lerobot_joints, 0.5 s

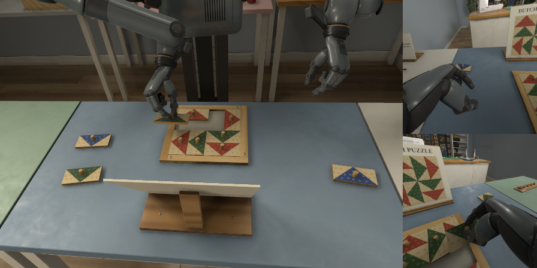R joints 100 61 -103 137 -134 86 -12, 450 -107 82, 43 31 -85, 60 -80 1, 1, tips 16 33 123, 24 56 124, 6 44 68, -13 41 61. L joints 86 128 -104 129 -82 32 -137, 432 308 132, 5 -45 -89, -94 -33 11, 15, tips 17 -25 124, 25 -68 125, 6 -43 75, -13 -40 66. Torso joints 625. Camera 1103 20 620, -72 -4 -69, 1 100 -7
{"right_j1.pos": 100.4, "right_j2.pos": 61.3, "right_j3.pos": -103.0, "right_j4.pos": 136.6, "right_j5.pos": -134.0, "right_j6.pos": 85.7, "right_j7.pos": -11.8, "right_grip.pos": 1, "right_thumb_x.pos": 16.2, "right_thumb_y.pos": 32.8, "right_thumb_z.pos": 123.1, "right_index_x.pos": 24.3, "right_index_y.pos": 56.2, "right_index_z.pos": 124.3, "right_middle_x.pos": 5.6, "right_middle_y.pos": 43.8, "right_middle_z.pos": 67.7, "right_ring_x.pos": -13.3, "right_ring_y.pos": 41.3, "right_ring_z.pos": 60.9, "left_j1.pos": 86.1, "left_j2.pos": 128.4, "left_j3.pos": -103.6, "left_j4.pos": 129.3, "left_j5.pos": -82.0, "left_j6.pos": 32.1, "left_j7.pos": -136.6, "left_grip.pos": 15, "left_thumb_x.pos": 16.8, "left_thumb_y.pos": -24.6, "left_thumb_z.pos": 124.1, "left_index_x.pos": 25.4, "left_index_y.pos": -68.0, "left_index_z.pos": 125.0, "left_middle_x.pos": 5.6, "left_middle_y.pos": -43.4, "left_middle_z.pos": 74.7, "left_ring_x.pos": -13.1, "left_ring_y.pos": -40.3, "left_ring_z.pos": 66.2, "t1.pos": 624.8}

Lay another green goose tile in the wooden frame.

{"right_j1.pos": 95.2, "right_j2.pos": 42.1, "right_j3.pos": -100.9, "right_j4.pos": 130.0, "right_j5.pos": -135.8, "right_j6.pos": 96.7, "right_j7.pos": -0.6, "right_grip.pos": 0, "right_thumb_x.pos": 17.1, "right_thumb_y.pos": 36.4, "right_thumb_z.pos": 122.2, "right_index_x.pos": 24.4, "right_index_y.pos": 52.6, "right_index_z.pos": 123.8, "right_middle_x.pos": 5.6, "right_middle_y.pos": 43.8, "right_middle_z.pos": 67.6, "right_ring_x.pos": -13.2, "right_ring_y.pos": 41.4, "right_ring_z.pos": 60.9, "left_j1.pos": 86.1, "left_j2.pos": 128.3, "left_j3.pos": -103.7, "left_j4.pos": 129.4, "left_j5.pos": -82.2, "left_j6.pos": 31.9, "left_j7.pos": -136.4, "left_grip.pos": 15, "left_thumb_x.pos": 16.8, "left_thumb_y.pos": -24.4, "left_thumb_z.pos": 124.1, "left_index_x.pos": 25.6, "left_index_y.pos": -68.5, "left_index_z.pos": 125.0, "left_middle_x.pos": 5.6, "left_middle_y.pos": -43.5, "left_middle_z.pos": 74.2, "left_ring_x.pos": -13.2, "left_ring_y.pos": -40.3, "left_ring_z.pos": 66.3, "t1.pos": 626.0}
